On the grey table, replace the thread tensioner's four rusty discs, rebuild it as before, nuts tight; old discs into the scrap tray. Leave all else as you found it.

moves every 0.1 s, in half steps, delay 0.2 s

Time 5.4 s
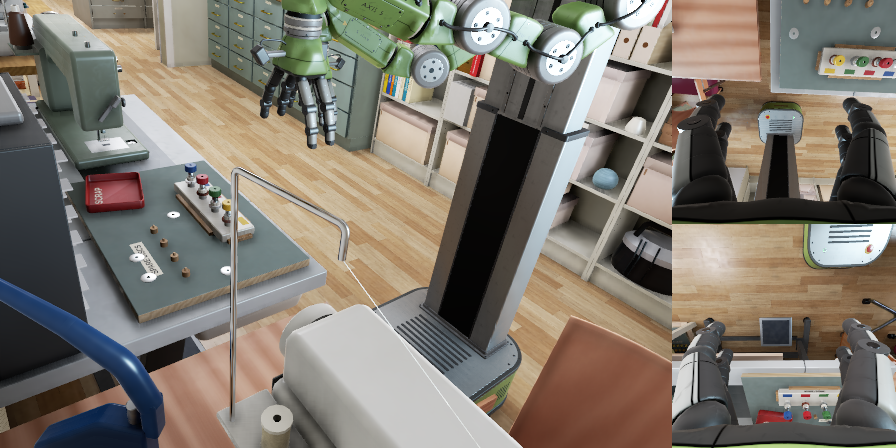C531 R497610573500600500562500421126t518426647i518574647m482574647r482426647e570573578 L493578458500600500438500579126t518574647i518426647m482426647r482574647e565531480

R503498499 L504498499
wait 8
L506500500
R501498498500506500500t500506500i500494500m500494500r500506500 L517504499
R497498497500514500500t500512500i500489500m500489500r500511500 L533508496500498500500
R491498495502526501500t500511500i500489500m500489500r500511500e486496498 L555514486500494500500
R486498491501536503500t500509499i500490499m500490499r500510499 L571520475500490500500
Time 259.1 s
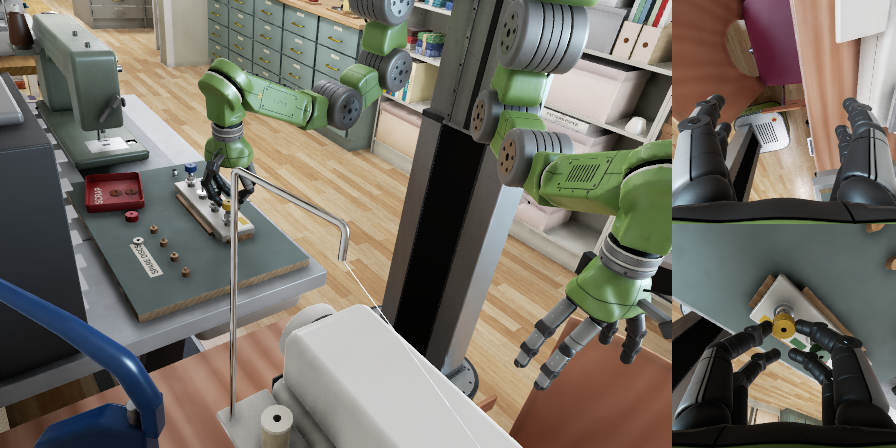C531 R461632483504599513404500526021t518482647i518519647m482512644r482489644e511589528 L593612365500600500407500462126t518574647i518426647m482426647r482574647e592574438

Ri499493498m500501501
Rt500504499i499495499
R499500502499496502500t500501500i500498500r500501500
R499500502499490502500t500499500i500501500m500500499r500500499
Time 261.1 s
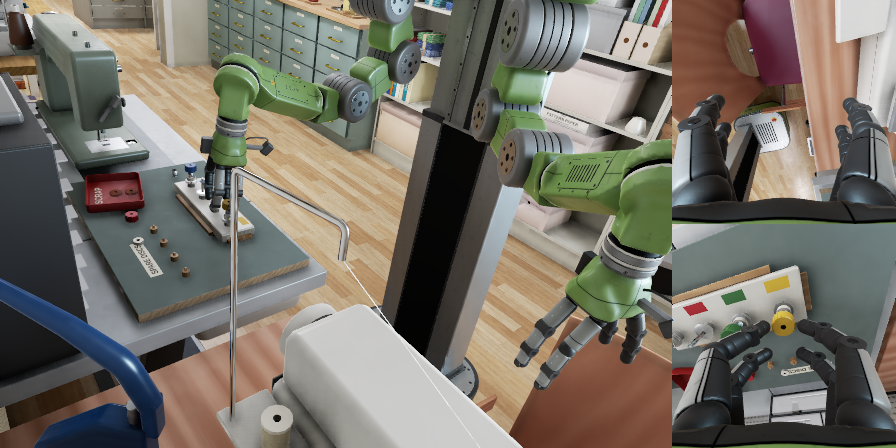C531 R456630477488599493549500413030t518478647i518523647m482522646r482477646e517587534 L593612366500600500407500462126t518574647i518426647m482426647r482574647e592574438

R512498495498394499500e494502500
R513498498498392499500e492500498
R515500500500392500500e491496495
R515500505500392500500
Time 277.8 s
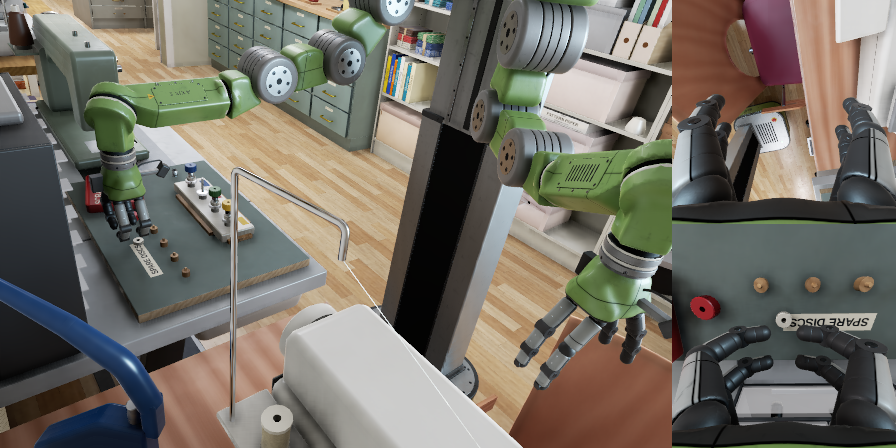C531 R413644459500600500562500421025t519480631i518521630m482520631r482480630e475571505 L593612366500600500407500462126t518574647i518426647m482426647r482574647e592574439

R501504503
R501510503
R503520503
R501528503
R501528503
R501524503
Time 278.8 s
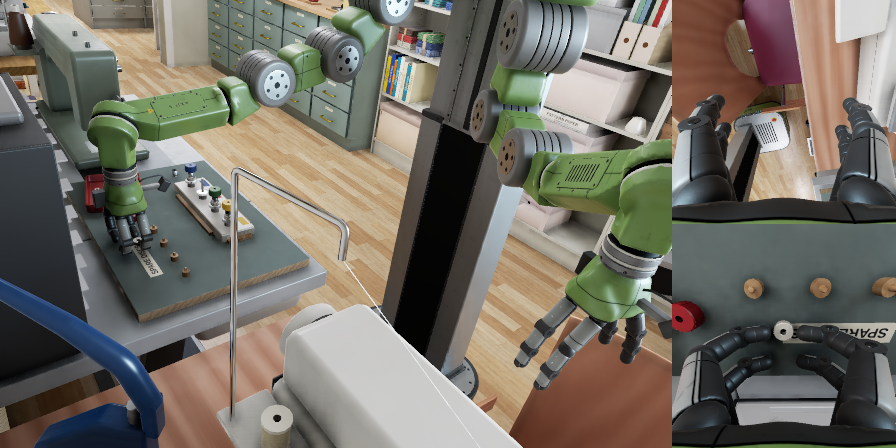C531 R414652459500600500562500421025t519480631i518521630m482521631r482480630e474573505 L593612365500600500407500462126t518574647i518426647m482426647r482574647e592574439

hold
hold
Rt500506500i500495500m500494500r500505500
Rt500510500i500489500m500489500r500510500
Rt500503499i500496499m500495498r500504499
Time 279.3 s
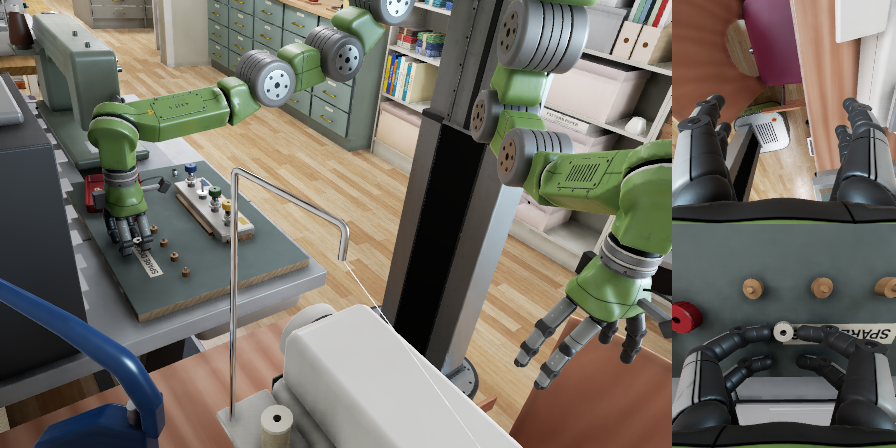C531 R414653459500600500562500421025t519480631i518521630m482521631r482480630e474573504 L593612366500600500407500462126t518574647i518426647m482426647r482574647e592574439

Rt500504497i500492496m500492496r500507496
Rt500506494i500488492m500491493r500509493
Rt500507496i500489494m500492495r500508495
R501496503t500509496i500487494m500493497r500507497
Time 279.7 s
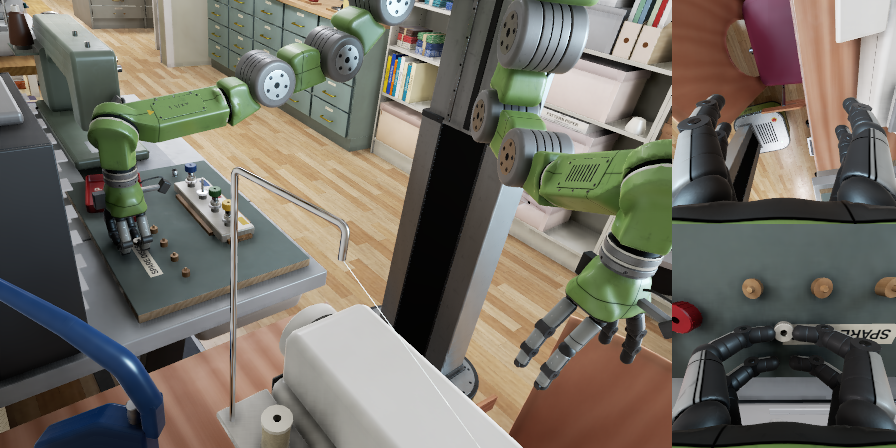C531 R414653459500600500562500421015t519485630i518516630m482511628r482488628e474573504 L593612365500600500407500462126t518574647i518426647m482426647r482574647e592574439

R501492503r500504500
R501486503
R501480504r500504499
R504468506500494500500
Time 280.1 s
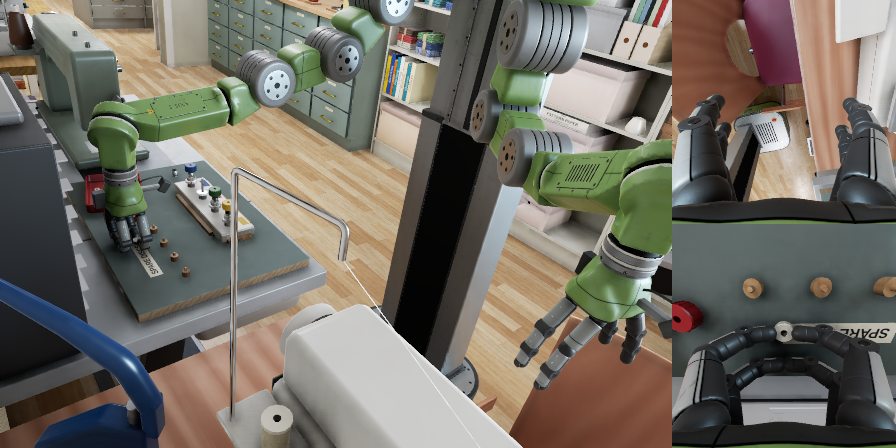C531 R414652459500600500562500421014t519486630i518515630m482506626r482493626e474573504 L593612366500600500407500462126t518574647i518426647m482426647r482574647e592574439

R508452509500482500500
R519440521500466500500
R531432540500446500500
R544438558501432498500
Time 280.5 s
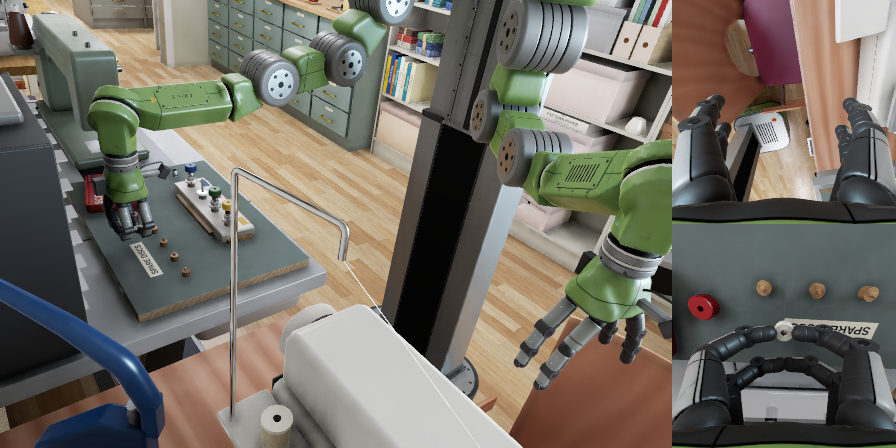C531 R415642461499600499572500431014t519486630i518515630m482506626r482493626e478573507 L593612365500600500407500462126t518574647i518426647m482426647r482574647e592574439

R552454574503428499500
R555468583503428499500
R557480590503428499500
R558490588503428499500
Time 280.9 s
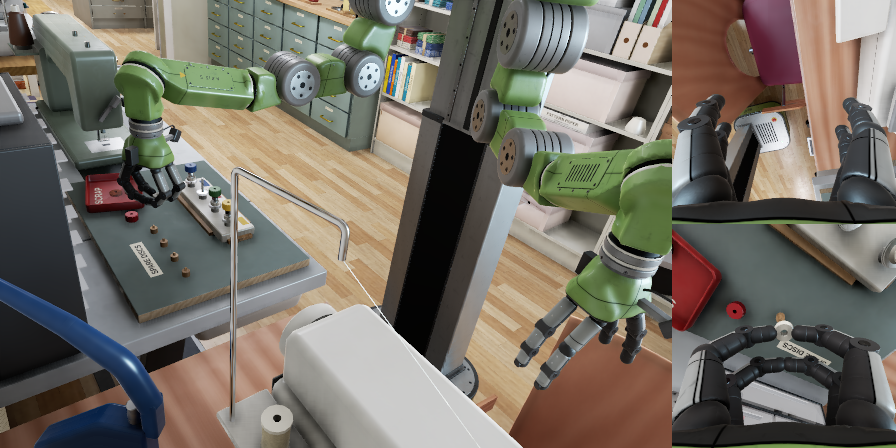C531 R424632473499600499595501469014t519486630i518515630m482506626r482493626e486574516 L593612366500600500407500462126t518574647i518426647m482426647r482574647e592574439

R556498585503428499500
R550502579503428499500e554514547
R544506567503428497500
R534508551503438497500
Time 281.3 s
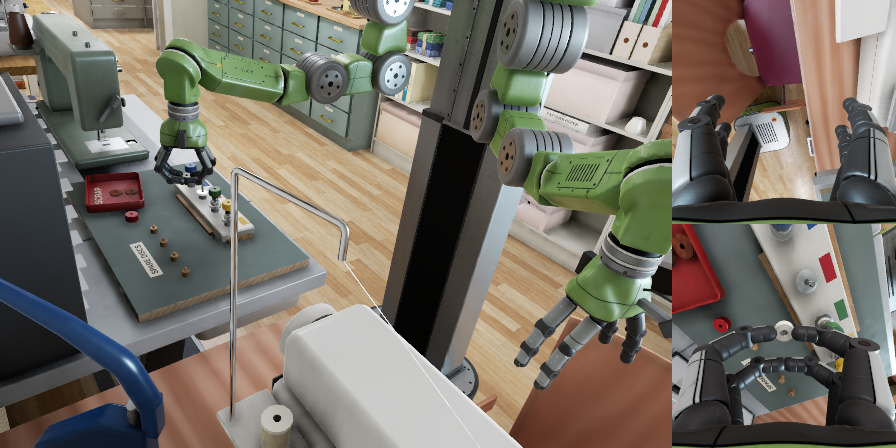C531 R436629492498600499597502523014t519486630i518515630m482506626r482493626e502576530 L593612366500600500407500462126t518574647i518426647m482426647r482574647e592574438

R522506536501458498500
R512506523501478498500
R505504510501490498500
Re496540499
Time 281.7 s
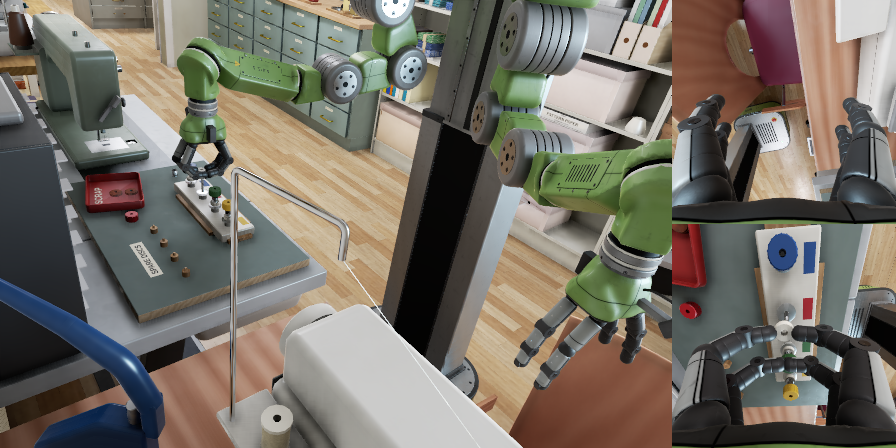C531 R442631501500600499581501558014t519486630i518515630m482506626r482493626e510577536 L593612366500600500407500462126t518574647i518426647m482426647r482574647e592574438

Re497540497
Re499530497
Re499530497
hold
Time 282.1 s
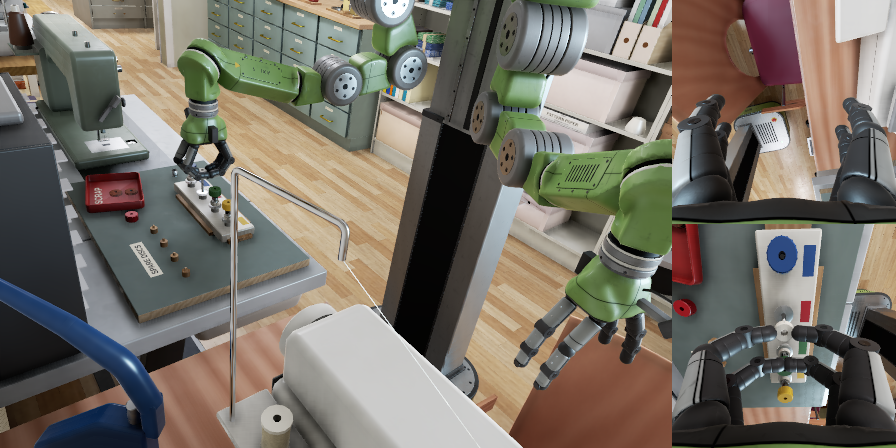C531 R443631502500600500580500561014t519486630i518515630m482506626r482493626e511578537 L593612366500600500407500462126t518574647i518426647m482426647r482574647e592574438

R501498503
R501500503
R502504501
R502508501e500514500 Le500498500
R499510502499500502500e500518500 Le500496500
R499510502
R501508503i501486493r500504498
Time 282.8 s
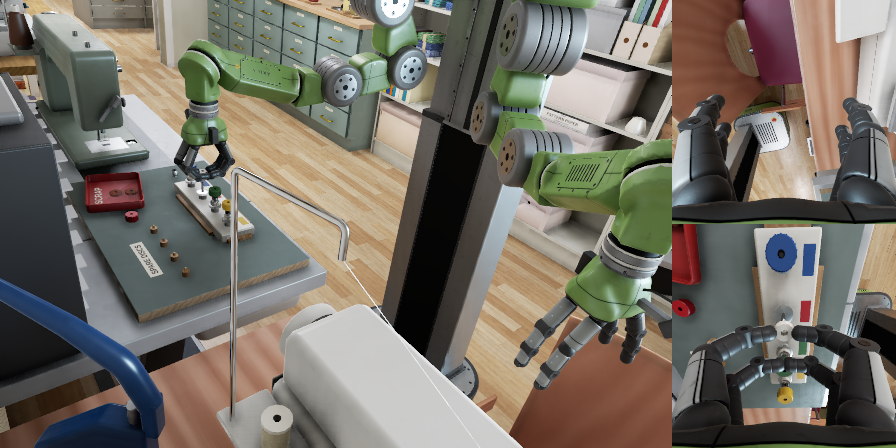C531 R443632502500600500580500560014t519486630i518515630m482506626r482493626e511580537 L593612366500600500407500462126t518574647i518426647m482426647r482574647e592574438

R501510503
R501512503
R502510501
R500508500
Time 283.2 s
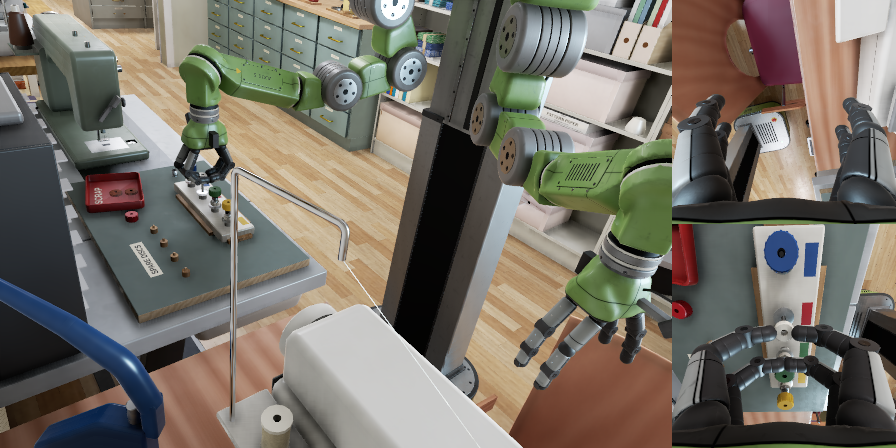C531 R443634502500600500580500560014t519486630i518515630m482506626r482493626e511582537 L593612366500600500407500462126t518574647i518426647m482426647r482574647e592574439

R499508502
R501510503
R501510503
R501510503
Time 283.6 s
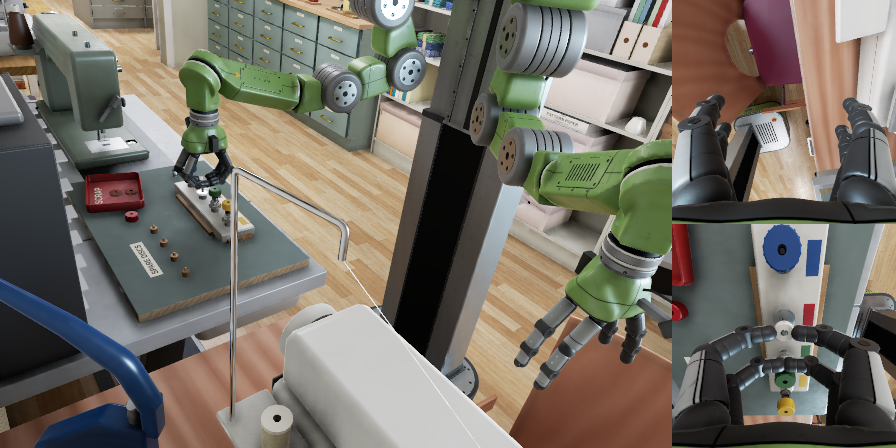C531 R443637502500600500580500560014t519486630i518515630m482506626r482493626e511583537 L593612366500600500407500462126t518574647i518426647m482426647r482574647e592574439

R499510502
R501510503
R502510501
R502510501
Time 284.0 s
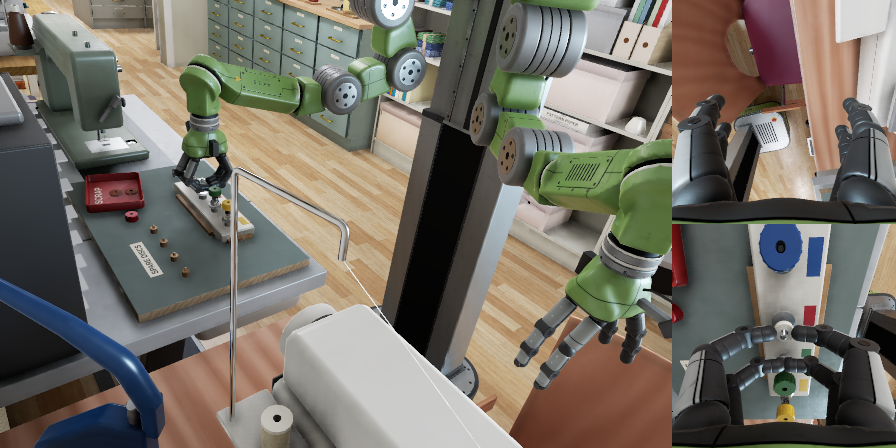C531 R443640502500600500580500560014t519486630i518515630m482506626r482493626e511584537 L593612366500600500407500462126t518574647i518426647m482426647r482574647e592574439

R501508503
R501508503
R501508503
R499506502
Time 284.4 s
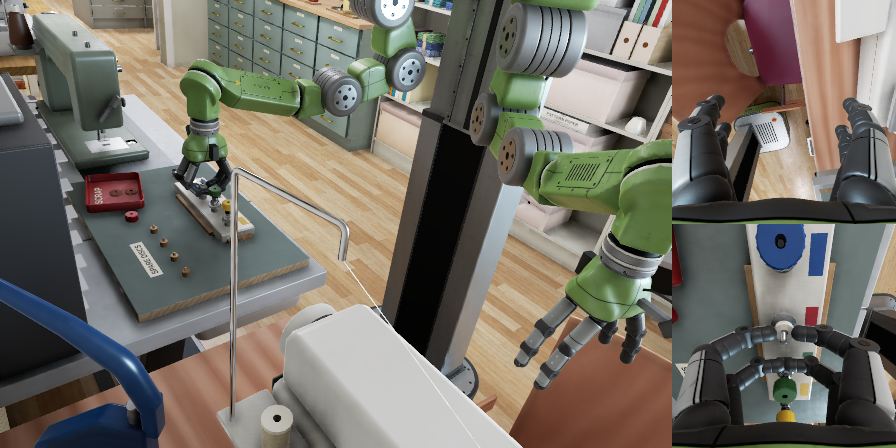C531 R443641502500600500580501560014t519486630i518515630m482506626r482493626e511585537 L593612366500600500407500462126t518574647i518426647m482426647r482574647e592574439

hold
hold
hold
Rt500504498i500492497m500498499r500502499
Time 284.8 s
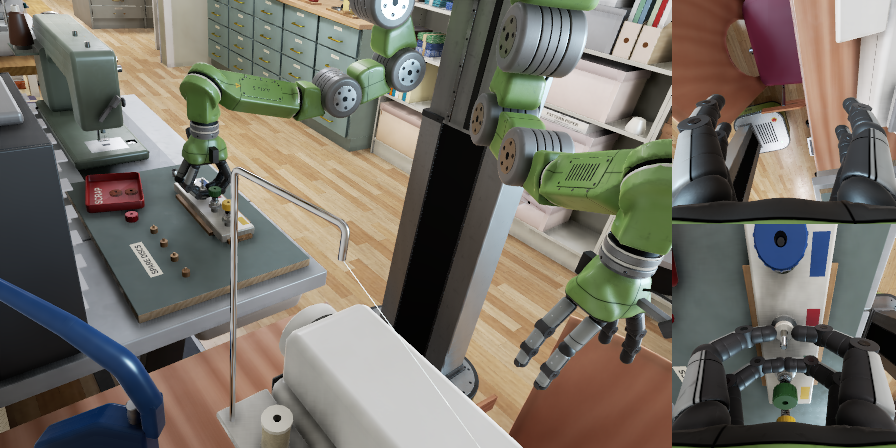C531 R443643502500600500580500560014t519486630i518515630m482506626r482493626e511586537 L593612366500600500407500462126t518574647i518426647m482426647r482574647e592574439

Rt500499500i500499500m500499500r500501500
Ri500501500m500501500r500499500
Rt500499500i500502500m500502500r500498500
Rt500498500m500503500r500497500
Rt500497499i500502499m500503500r500497500
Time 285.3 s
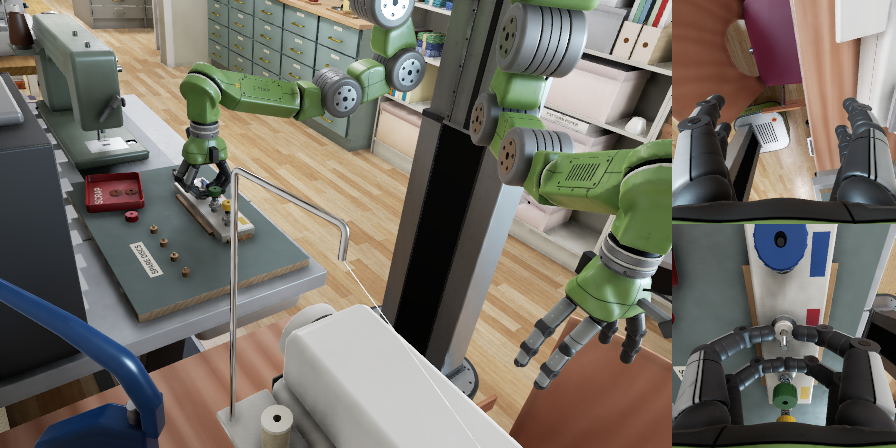C531 R443643502500600500580501560016t519484631i518516631m482507627r482493627e511586537 L593612366500600500407500462126t518574647i518426647m482426647r482574647e592574439

Rt500495500i500505500m500509502r500491502
Rt500497500i500504500m500510503r500491503
Ri500501500r500492503
Rt499500500m500505502r500495502
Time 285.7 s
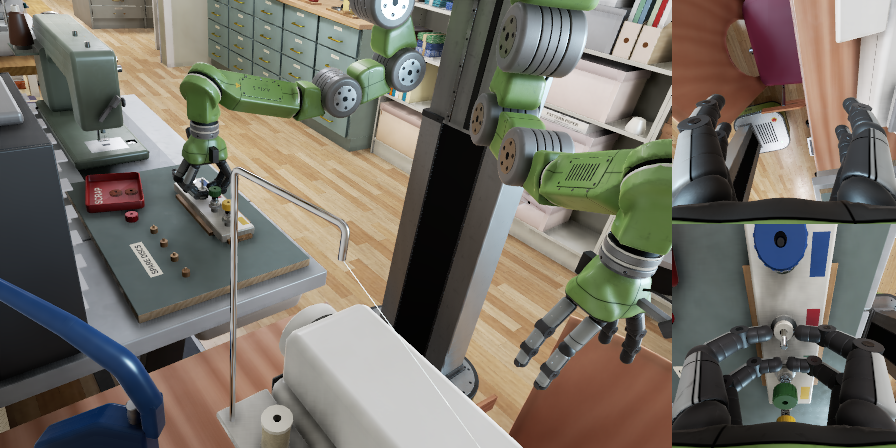C531 R443643502500600500580501560022t519481630i518519630m482511627r482489627e511586537 L593612366500600500407500462126t518574647i518426647m482426647r482574647e592574439

hold
Rr500498501
R501494503
R501484503
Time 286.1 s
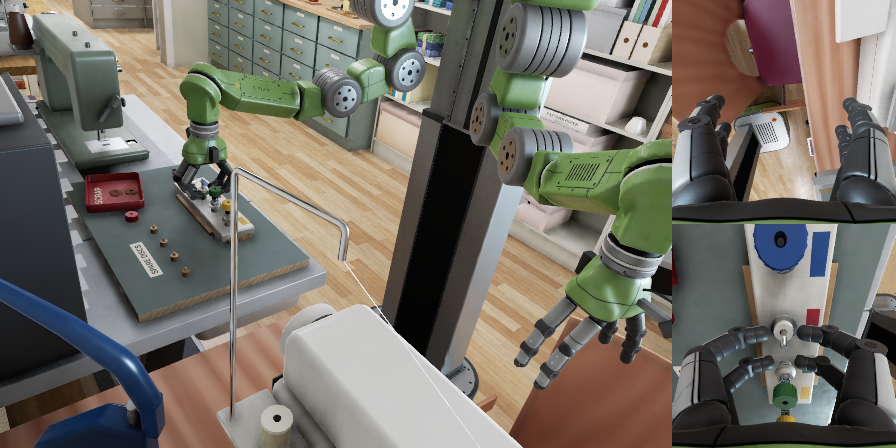C531 R443643502500600500580501560025t518479630i518520631m482519630r482481630e511586537 L593612366500600500407500462126t518574647i518426647m482426647r482574647e592574439

R502470501
R502456501
R501450503
R501452503
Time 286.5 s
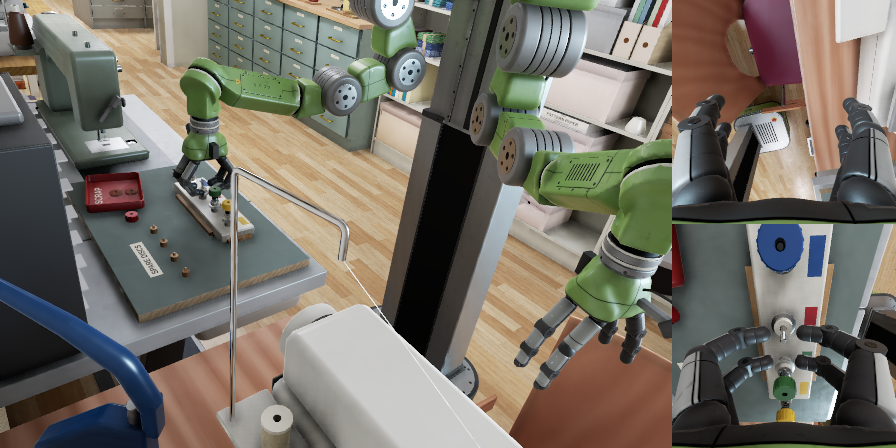C531 R443639502499600500580501560025t518479630i518520631m482520630r482480631e511584537 L593612366500600500407500462126t518574647i518426647m482426647r482574647e592574439

R499462502
R500474500
R501486503
R501494503
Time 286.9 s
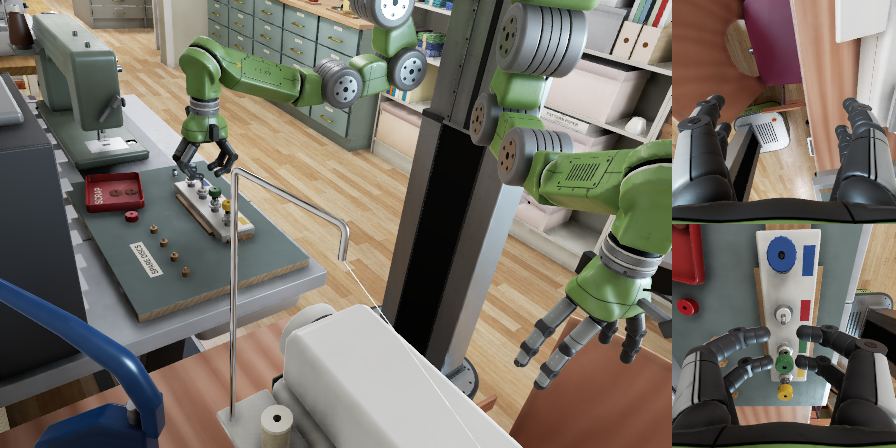C531 R443630502499600499580501560025t518479630i518520631m482520630r482480631e511580537 L593612366500600500407500462126t518574647i518426647m482426647r482574647e592574439

hold
hold
Rt500498502i500502502m500503502r500498502
Rt500487511i500513511m500514511r500487511
Rt500473516i500533517m500533517r500467517
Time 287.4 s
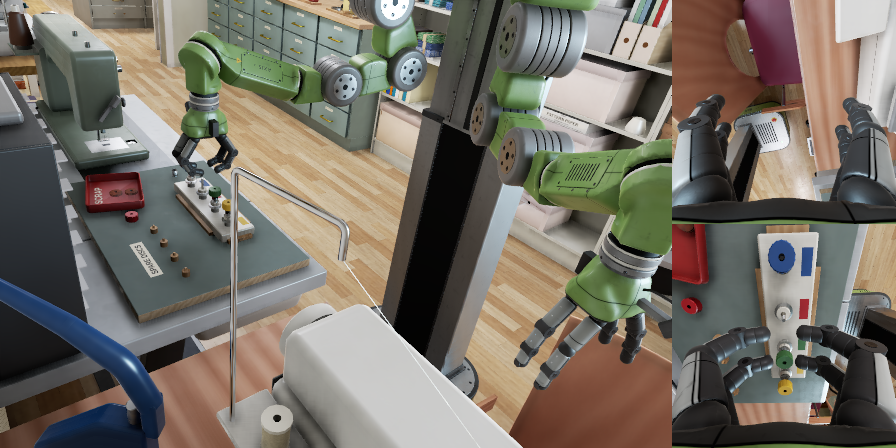C531 R443628502500600500580501560025t518479630i518520631m482520630r482480631e511579537 L593612366500600500407500462126t518574647i518426647m482426647r482574647e592574439

Rt500456513i500541514m500541514r500459514
Ri500535505m500535506r500465505
Rt500475500i500524499m500524500r500476499
Rm500512498
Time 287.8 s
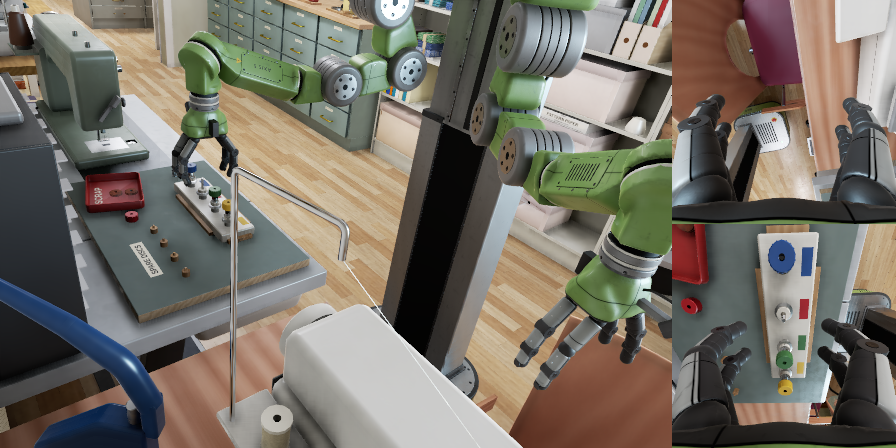C531 R443628502500600500580500560099t518442648i518557649m482557648r482443649e511579537 L593612366500600500407500462126t518574647i518426647m482426647r482574647e592574439

hold
hold
R499498504t501508500i500494500m500495500r500506500
R498496506t501512500i500488500m500489500r500512500
R495492509t500511499i500489500m500488500r500511500e494504498
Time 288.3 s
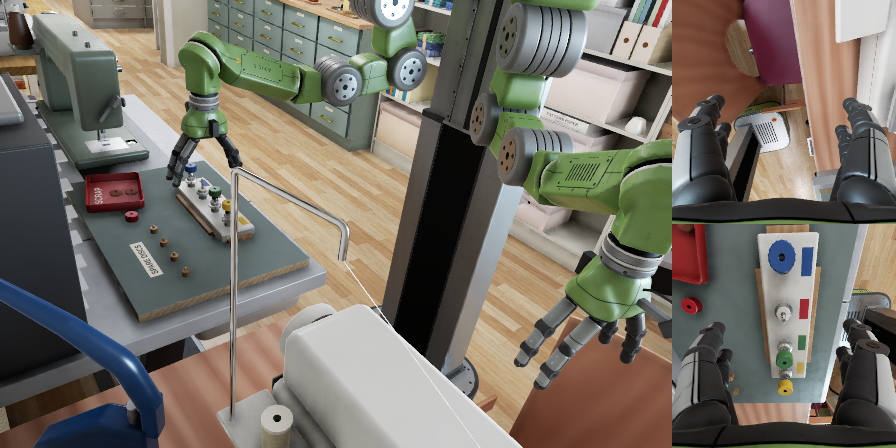C531 R443628502500600500580501560126t518426647i518574647m482574647r482426647e511579537 L593612366500600500407500462126t518574647i518426647m482426647r482574647e592574439

R494492511t500508499i500490499m500489499r500510499e492508499 Le500500500
R491492514t500506500i500489500m500489500r500510500e492506499 Le500496500
R491490516t500505500i500489500m500489500r500511500e492500499
R488488519t500505500i500488500m500488500r500511500e489498501
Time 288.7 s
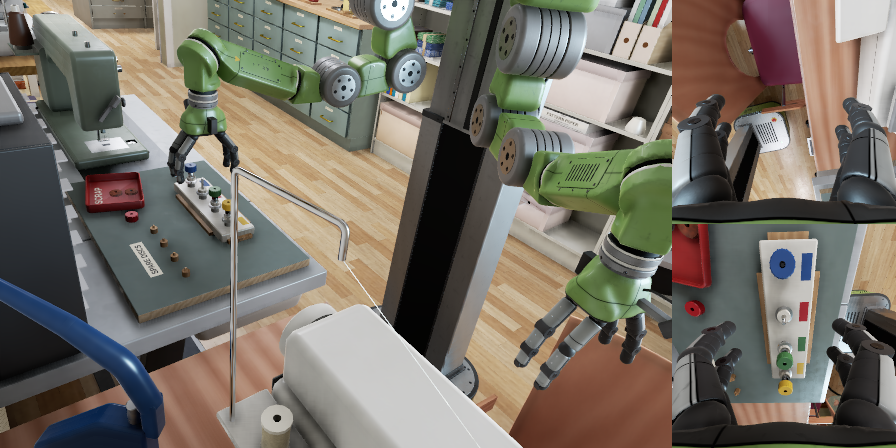C531 R442627503500600500580501561105t518439647i518561647m482560647r482439647e510580537 L593612366500600500407500462126t518574647i518426647m482426647r482574647e592574439

R486488523t500506500i500489500m500488500r500511500e489500501 Le500498500
R483490526t500507500i500489500m500488500r500511500e487502502
R483492528t500508500i500488500m500488500r500512500e485506501 Le500498500
R479494531t500509500i500488500m500488500r500512500e482508503
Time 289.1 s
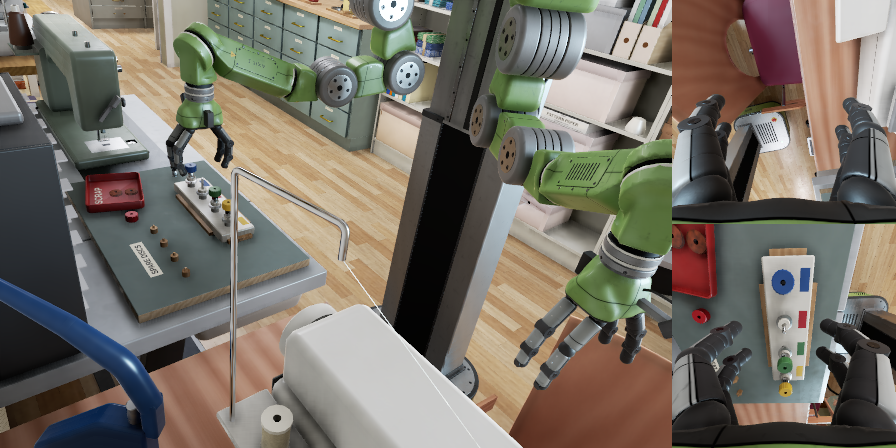C531 R439624507500600500580501560084t519447647i518547647m482546647r482452647e508580537 L593612366500600500407500462126t518574647i518426647m482426647r482574647e592573439

R477496532t500509500i500488500m500488500r500512500e482506503
R476498534t500509500i500488500m500488500r500512500e482502505
R478500535t500511500i500488500m500488500r500513500e484500505
R479502533t500512500i500489500m500495500r500512500e486500506
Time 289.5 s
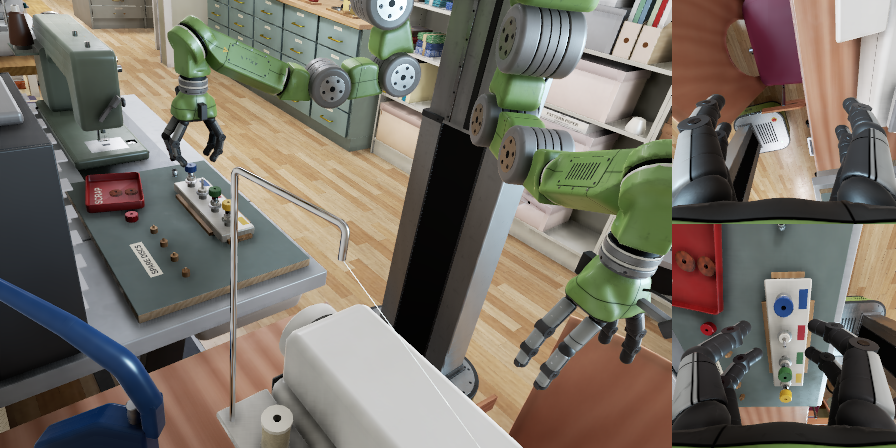C531 R434623513500600499580501560060t519457647i518533647m482532647r482466647e505581538 L593612366500600500407500462126t518574647i518426647m482426647r482574647e592573439

R479506533t500512500i500494500m500495500r500506500
R479508533t500513500i500496500m500496500r500504500
R479512531t500505499i500492498m500491498r500509498
R479516531t500518493i500472488m500471488r500528488
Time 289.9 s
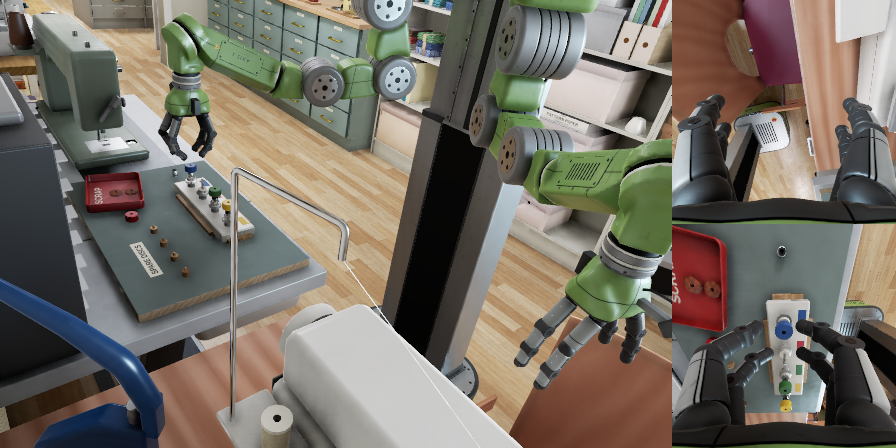C531 R429624520500600500580500560033t519471647i518520647m482522647r482480647e501581539 L593612366500600500407500462126t518574647i518426647m482426647r482574647e592574439

R480516529t500503500i500501500m500501500r500499500
R483518526t500512496i500489495m500489495r500510495
R484518524t500495503i500515505m500512504r500488504
R486520523m500509503
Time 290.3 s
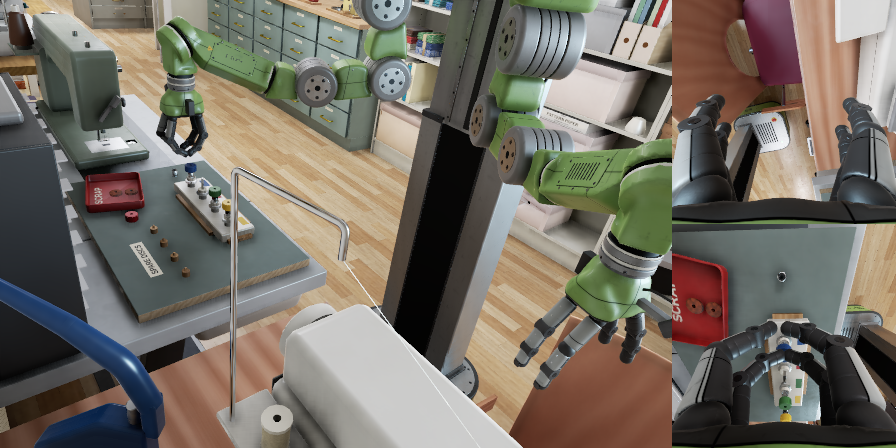C531 R424627527500600499580500560001t519487643i518504641m482507643r482494643e498582541 L593612366500600500407500462126t518574647i518426647m482426647r482574647e592574439

R488520519
R490520518
R491516514
R492516512
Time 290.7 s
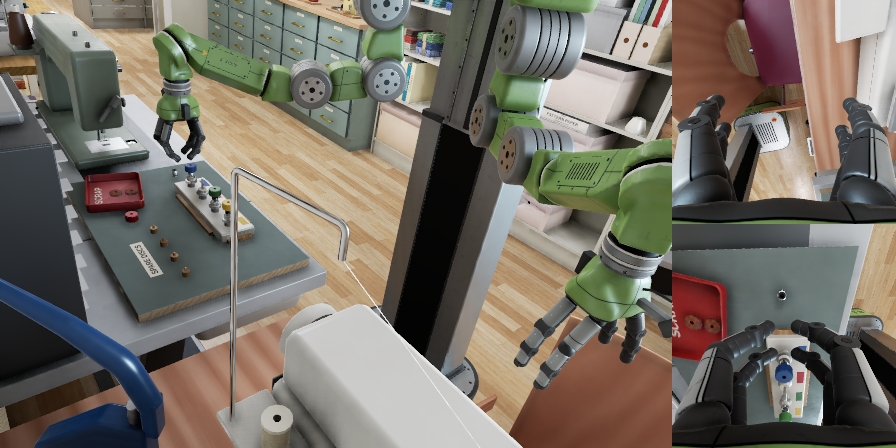C531 R420633532500600500580500560020t519482646i518518646m482517646r482483646e495584542 L593612366500600500407500462126t518574647i518426647m482426647r482574647e592574439

R494516513
R494512511
R498510508
R498510506
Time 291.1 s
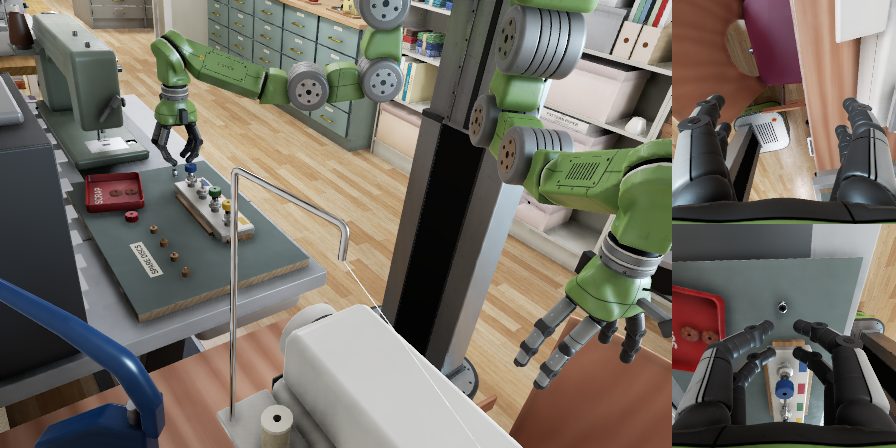C531 R419636534500600500580500560021t519482646i518518646m482518646r482482647e494586543 L593612366500600500407500462126t518574647i518426647m482426647r482574647e592574439

R498508506
R499506504
R499504504
hold
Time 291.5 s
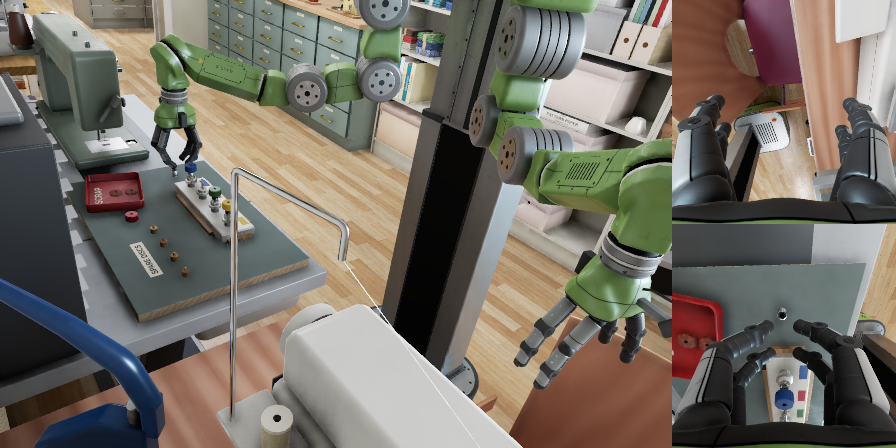C531 R418638535500600500580500560021t519482646i518518646m482518646r482482647e494586543 L593612366500600500407500462126t518574647i518426647m482426647r482574647e592574439

hold
hold
R502504501
R500512500
R499522502
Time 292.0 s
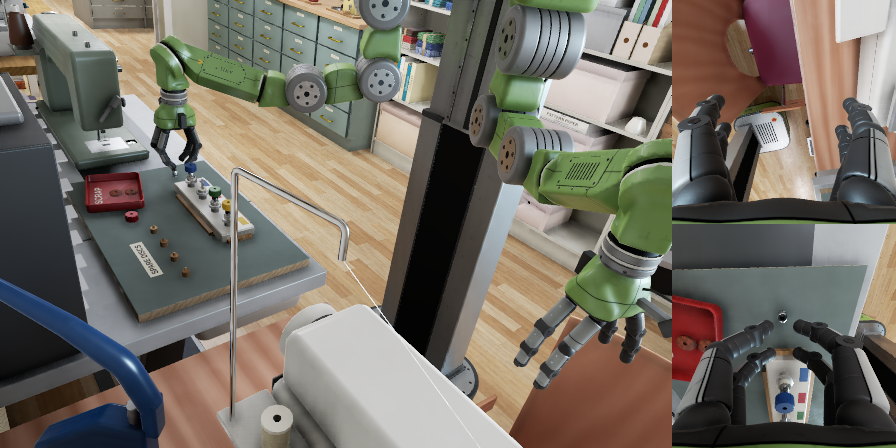C531 R417639536500600500580501560021t519482646i518518646m482518646r482482647e494587543 L593612366500600500407500462126t518574647i518426647m482426647r482574647e592574439

R499528502
R499528502
R500524500
R502518501
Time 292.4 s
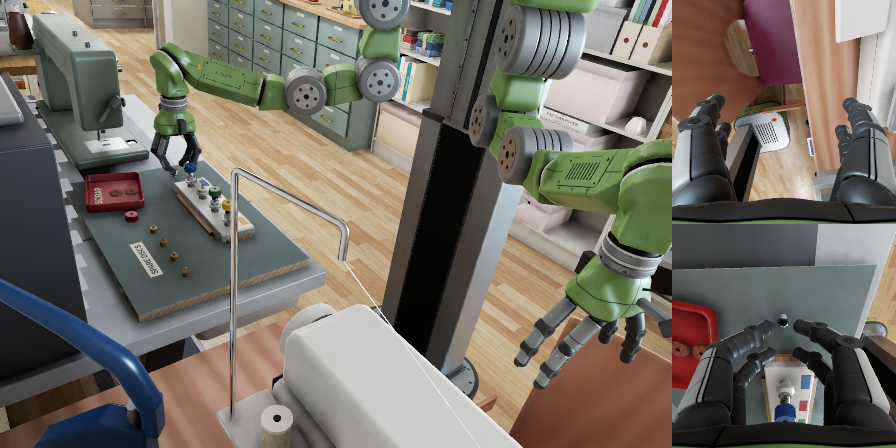C531 R417644536500600500580500560021t519482646i518518646m482518646r482482647e494589543 L593612366500600500407500462126t518574647i518426647m482426647r482574647e592574439

R502510501
hold
hold
R501500503
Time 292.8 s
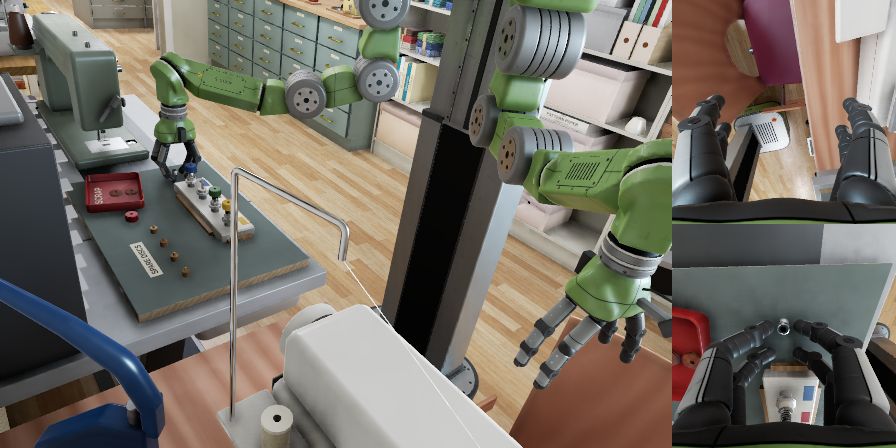C531 R417648536500600500580500560021t519482646i518518646m482518646r482482647e494590543 L593612366500600500407500462126t518574647i518426647m482426647r482574647e592574439

hold
Rt500503500i500498500m500498500r500503500
Rt500505500i500496500m500495500r500505500
Ri500496500r500505500
Rt500505500i500496500m500495500r500505500
Rt500503500i500496500
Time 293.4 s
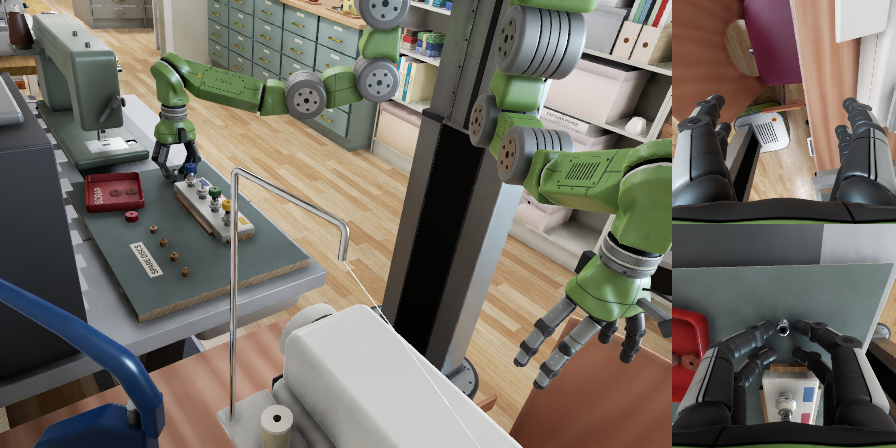C531 R417648536500600500580501560017t519484646i518517646m482516646r482484647e494591543 L593612366500600500407500462126t518574647i518426647m482426647r482574647e592574439

Rt500503499i500495498m500495498r500506498
Rt500507496i500489495m500490495r500511495
Rt500511495i500484493m500486493r500515493
Rm500489495
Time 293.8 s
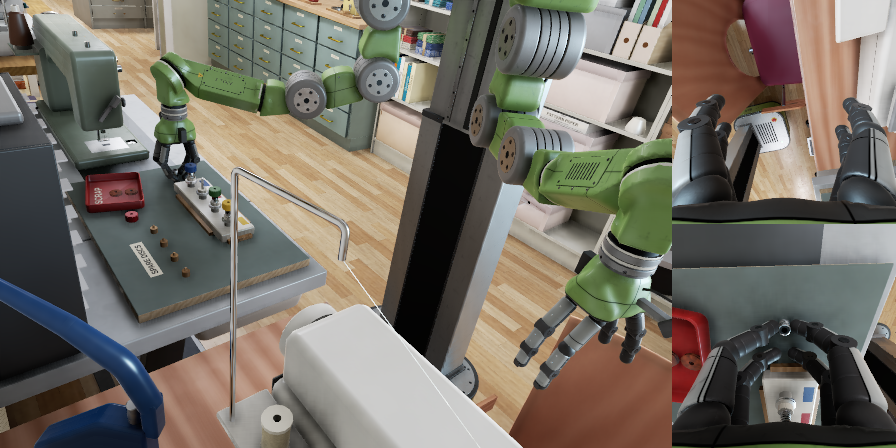C531 R417648536500600500580501560010t519488647i518514647m482511646r482489646e494591543 L593612366500600500407500462126t518574647i518426647m482426647r482574647e592574439

R502496501m500490496
R502492501
R502488501
R502482501
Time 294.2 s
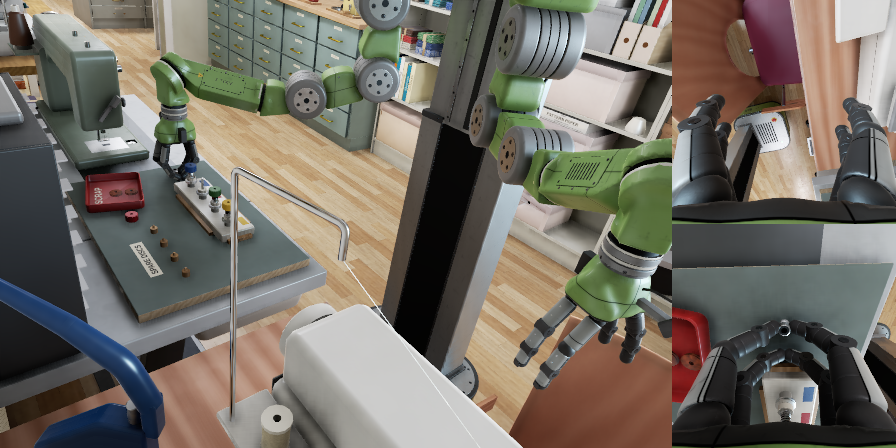C531 R417648536500600500580501560008t519489646i518513646m482506644r482495644e494590543 L593612366500600500407500462126t518574647i518426647m482426647r482574647e592574439

R503466499
R506446496
R514430483e504466493
R525422468
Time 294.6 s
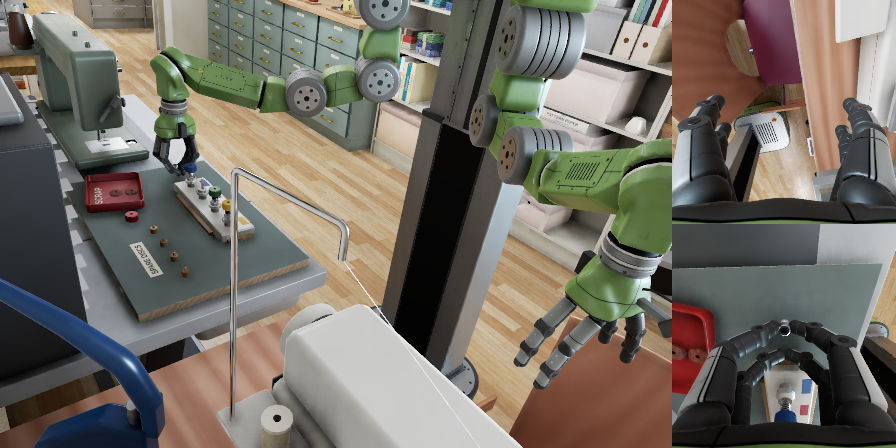C531 R417643535499600500580501560008t519489646i518513646m482506644r482495644e494589543 L593612366500600500407500462126t518574647i518426647m482426647r482574647e592574439

R539432452
R549448440501500498500
R554462431
R558478426
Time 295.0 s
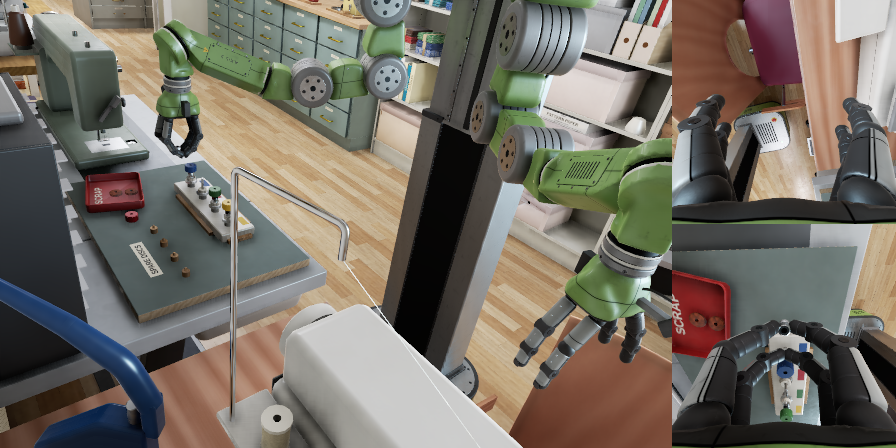C531 R422628529499600500580501560008t519489646i518513646m482506644r482495644e497582541 L593612366500600500407500462126t518574647i518426647m482426647r482574647e592573439

R557496428
R551506434
R543514446
R534518459
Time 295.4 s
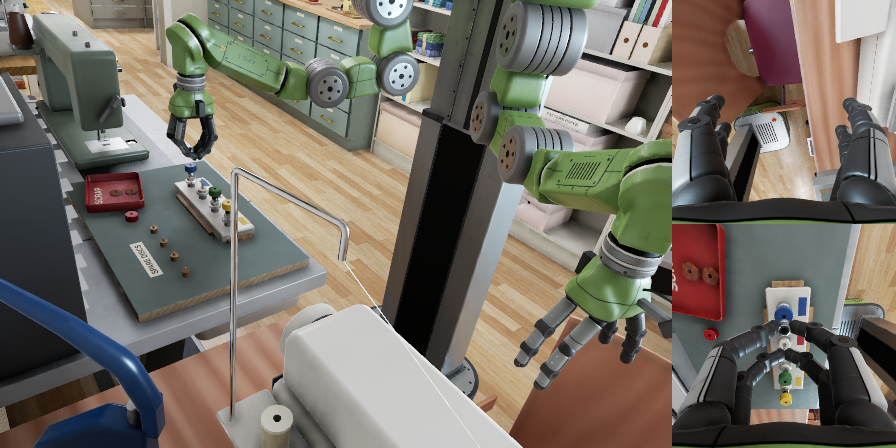C531 R434623513499600500580501560008t519489646i518513646m482506644r482495644e505581538 L593612366500600500407500462126t518574647i518426647m482426647r482574647e592573439

R524516472
R514510483
R508506494
hold
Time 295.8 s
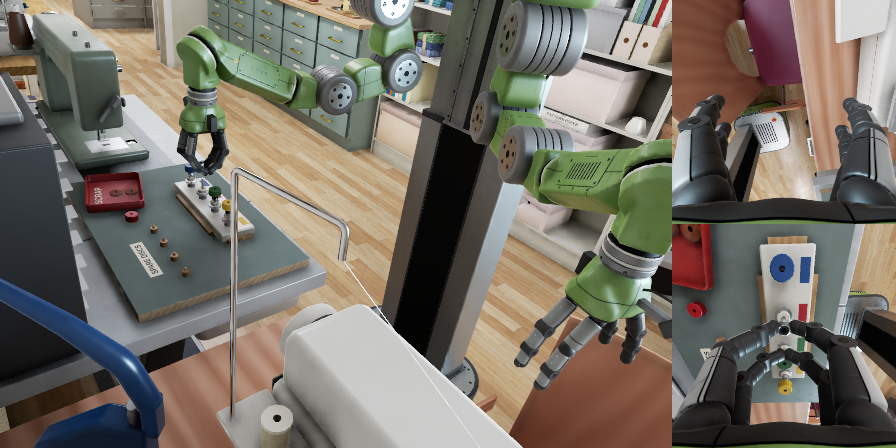C531 R442626502500600500580500560008t519489646i518513646m482506644r482495644e509585536 L593612366500600500407500462126t518574647i518426647m482426647r482574647e592573439

hold
hold
R499502502
R498504499
R498506499
